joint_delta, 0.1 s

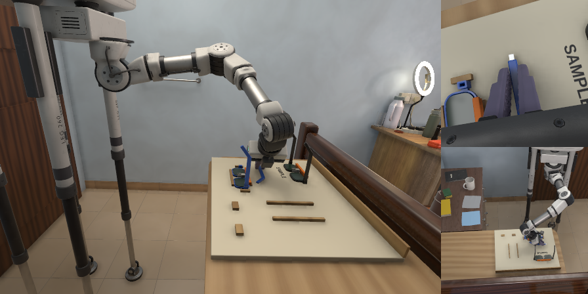R joints -19 103 118 89 88 101 -161, 749 -45 32, -7 63 -77, 99 12 0, 10. Torso joints 661. Base. Camera 677 -741 348, -9 93 -35, 99 11 6

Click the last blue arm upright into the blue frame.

R470521475541484492492490 B500500500
